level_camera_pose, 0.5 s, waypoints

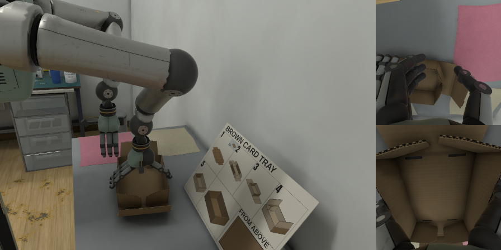R -122 627 755, 0 100 0, -97 0 -23, 126, tips 0 -103 124, 23 102 128, 0 102 128, -23 102 129. L -259 566 870, 2 100 -6, -21 6 98, 59, tips 0 42 145, 23 -34 147, 0 -34 147, -23 -34 147. Base. Camera 670, 3 45 89, 100 -8 0
R470657439500600500403500477126t500500500i500500500m500500500r500500500 L435641468502600494479506598059t500500500i500500500m500500500r500500500 B500500500

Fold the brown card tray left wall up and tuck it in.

R470658439501600500403501477126t500503503i500498502m500499501r500500499 L444640478503599486479514597049t500492500i500502500m500502500r500502500
